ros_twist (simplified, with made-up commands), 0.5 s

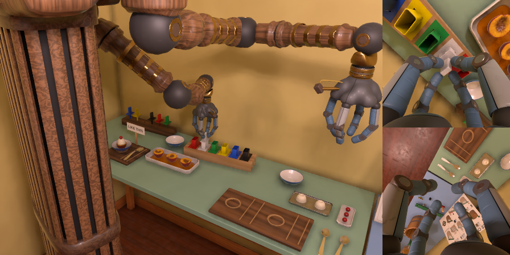R 554 -549 470, 0 0 -100, 100 9 0, 55, tips 0 -37 179, 27 0 179, 0 37 179, -27 0 179. L 669 212 136, 1 -2 -100, -88 -47 0, 31, tips 0 25 179, 20 0 179, 0 -25 179, -20 0 179. Base. Camera -351 -918 898, 57 70 -43, 78 -63 1

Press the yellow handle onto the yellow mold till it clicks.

right_twist: {linear: {x: 0.000, y: -0.001, z: 0.000}, angular: {x: 0.00, y: 0.00, z: 0.00}}
right_gripper: {position: 0.055}
right_thumb: {thumb_x: 0.000, thumb_y: 0.000, thumb_z: 0.000}
right_index: {index_x: 0.000, index_y: 0.000, index_z: 0.000}
right_middle: {middle_x: 0.000, middle_y: 0.000, middle_z: 0.000}
right_ring: {ring_x: 0.000, ring_y: 0.000, ring_z: 0.000}
left_twist: {linear: {x: -0.011, y: 0.061, z: 0.074}, angular: {x: 0.00, y: 0.00, z: -0.02}}
left_gripper: {position: 0.031}
left_thumb: {thumb_x: 0.000, thumb_y: 0.000, thumb_z: 0.000}
left_index: {index_x: 0.000, index_y: 0.000, index_z: 0.000}
left_middle: {middle_x: 0.000, middle_y: 0.000, middle_z: 0.000}
left_ring: {ring_x: 0.000, ring_y: 0.000, ring_z: 0.000}
cmd_vel: {linear: {x: 0.000, y: 0.000}, angular: {z: 0.000}}
